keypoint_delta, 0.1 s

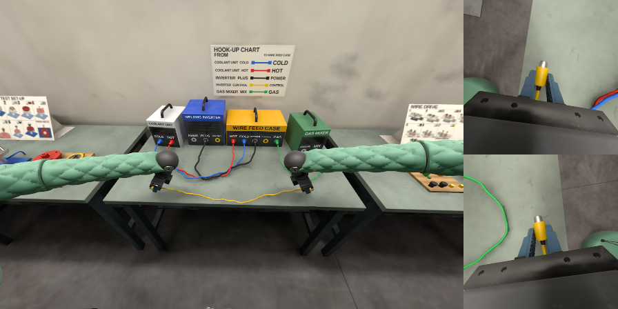R 356 615 465, 49 87 2, 6 0 -100, 22. L -361 615 473, -49 87 4, 8 0 100, 22. Base. Head 3 40. Camera 1472, 0 65 76, 100 0 0

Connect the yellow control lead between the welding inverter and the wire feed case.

R488464509497498497500499541 L521461511503499497500499540 B500500500
